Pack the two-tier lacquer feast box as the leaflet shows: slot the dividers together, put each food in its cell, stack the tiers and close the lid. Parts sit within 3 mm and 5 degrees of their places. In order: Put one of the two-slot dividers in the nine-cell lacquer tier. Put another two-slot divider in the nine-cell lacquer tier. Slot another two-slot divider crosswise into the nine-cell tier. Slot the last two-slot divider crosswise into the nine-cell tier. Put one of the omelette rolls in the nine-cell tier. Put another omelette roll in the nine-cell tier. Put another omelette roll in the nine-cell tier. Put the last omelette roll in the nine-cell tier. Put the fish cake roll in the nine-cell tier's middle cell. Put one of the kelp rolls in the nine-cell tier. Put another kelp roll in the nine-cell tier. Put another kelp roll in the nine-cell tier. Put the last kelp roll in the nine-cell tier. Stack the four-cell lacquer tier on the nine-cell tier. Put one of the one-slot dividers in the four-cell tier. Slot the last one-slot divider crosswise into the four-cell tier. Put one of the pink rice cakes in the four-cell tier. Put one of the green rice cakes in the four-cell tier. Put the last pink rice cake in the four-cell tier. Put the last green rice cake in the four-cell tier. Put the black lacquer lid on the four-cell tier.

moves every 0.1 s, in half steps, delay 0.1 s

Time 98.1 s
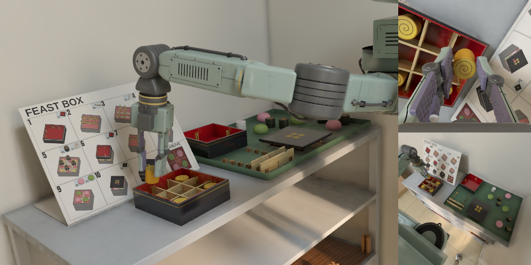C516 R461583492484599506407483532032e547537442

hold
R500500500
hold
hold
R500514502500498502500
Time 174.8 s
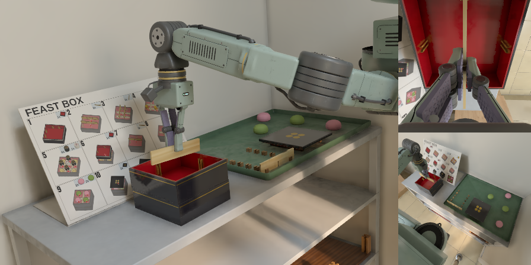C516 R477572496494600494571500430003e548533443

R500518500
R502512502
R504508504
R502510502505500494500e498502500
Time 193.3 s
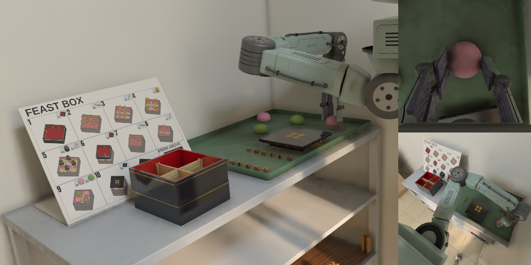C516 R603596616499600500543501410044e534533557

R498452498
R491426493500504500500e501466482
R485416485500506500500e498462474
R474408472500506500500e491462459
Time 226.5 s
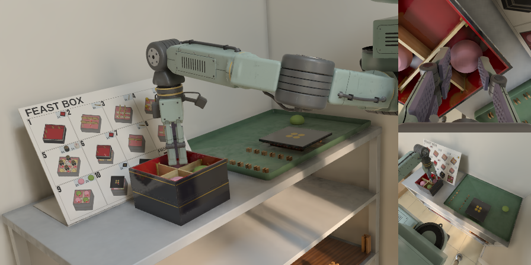C516 R476582509500600500498500600037e543533448

R520462528e501474510
R541468557500498500500e499470514
R559480577e496474518
R565492585498496500500e490482521
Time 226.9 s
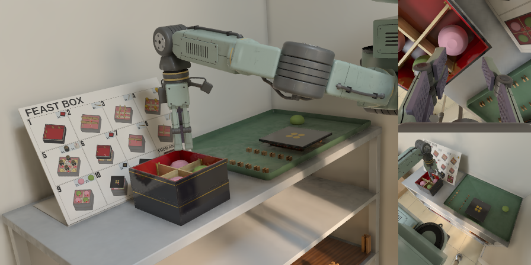C516 R482574516500600500498500600051e543528450

R570502589e486484525
R568504589500496500500e482486530
R570508591e479488534
R568508591502498500500e477486540
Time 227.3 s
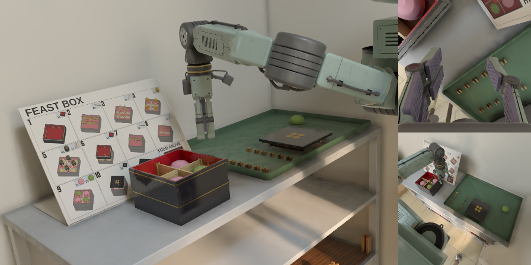C516 R496575535499600499495501600060e540525455

R570508591502496498500e476486546
R570508589e466504553
R568508589500496500500e459518558
R568510591e461510565
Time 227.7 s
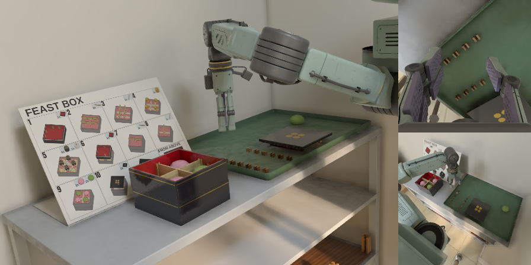C516 R510576553500600499493501600060e534523465

R568510591502498500500e470496573
R567508587502498498500e468506577
R570508589502496498500e465518585
R568508589e471512591
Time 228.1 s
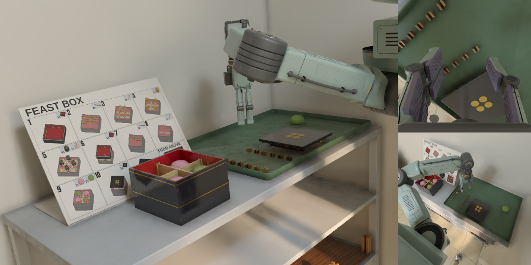C516 R525578572500600499491501600060e527524480

R568508589500496500500e482498594
R568508589e490490597
R568510589502496500500e498486598
R570508591e494510603
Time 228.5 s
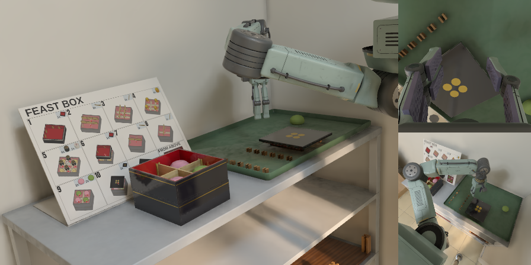C516 R539580591499600499488501599060e522524500

R570508589502496500500e495528607
R568510589
R568510591500498500500
R570508591500496500500
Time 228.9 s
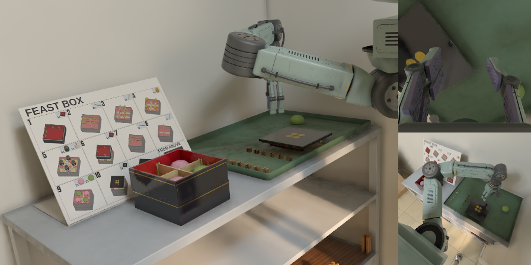C516 R553582609500600499486501599060e522527522

R570510589e534498600
R567512587502496500500e538500593
R565516587e542506591
R563522583502498500500e543512587
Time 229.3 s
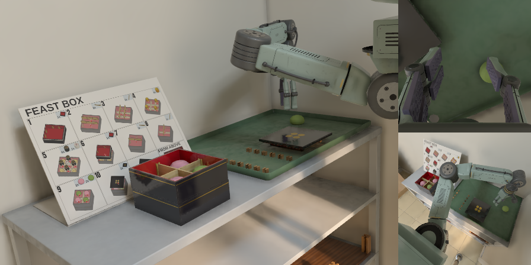C516 R567584628500600499483501599060e529527544

R550530566502498500500e538516569
R536534549
R518534527
R507528509
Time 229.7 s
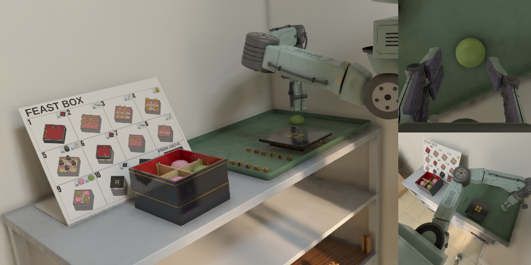C516 R577590641500600499482501598060e537530560

R498518500
hold
hold
hold
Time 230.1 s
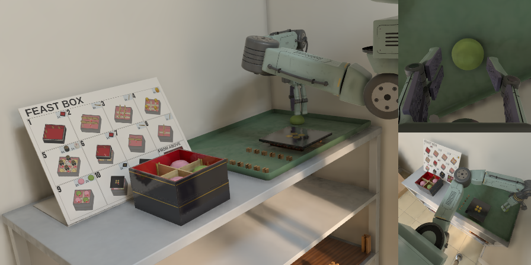C516 R577594641500600499482501598060e537533561

R500514504500498500500
R501528508502498500491
R501534508
R498526502
R500516500
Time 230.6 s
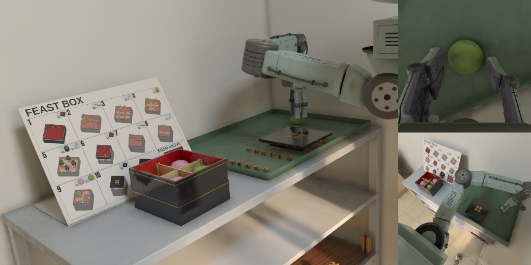C516 R577598642500600500481500598055e537535561

hold
hold
R498500500500500500497
hold
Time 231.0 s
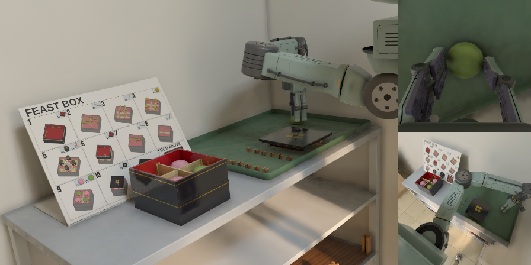C516 R577600642500600500481500598051e537536561

R500500500500500500494
hold
R500500500
hold
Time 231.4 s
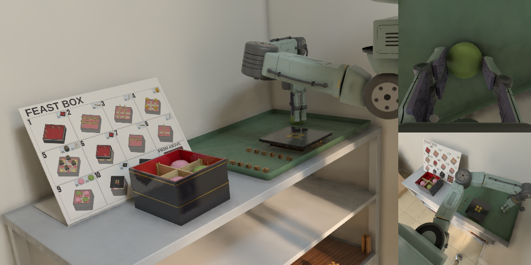C516 R577600642500600500481500598046e537536561

hold
hold
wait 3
R500486500e504484500
R500474500
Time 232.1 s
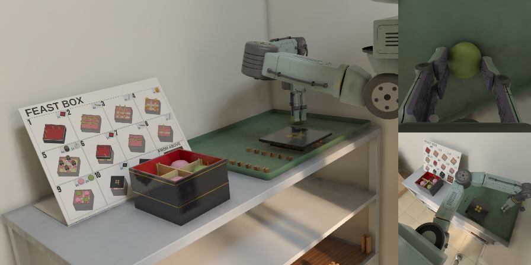C516 R577600642500600500481500598044e537536561

R500476500
hold
hold
hold
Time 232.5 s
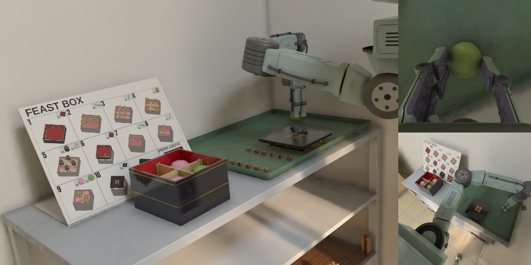C516 R577596642500600500481500598044e537534561

R500478498500496500500
R498452496500490500500
R493426493500486500500
R489412485500484500500e502454480
